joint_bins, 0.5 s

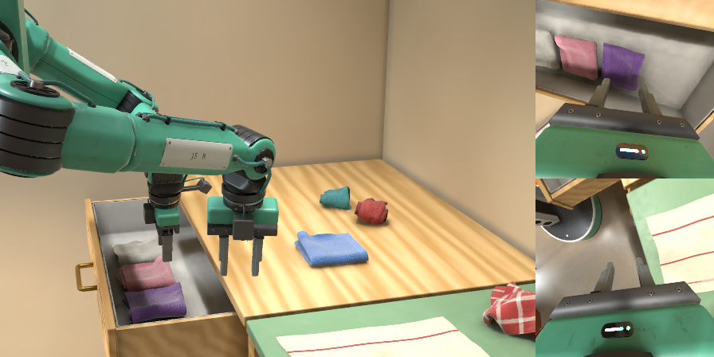R joints 74 80 -91 111 90 -71 -49, 470 -432 320, -2 17 -99, 98 -18 -5, 40. L joints 54 19 -93 105 53 -98 89, 408 36 175, 0 23 -97, 0 -97 -23, 54. Torso joints 750. Base. Camera 203 -1596 846, 25 92 -30, 97 -26 0

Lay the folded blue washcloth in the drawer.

128 128 128 128 128 128 128 94 144 124 141 119 145 122 116 135 128 128 128 128
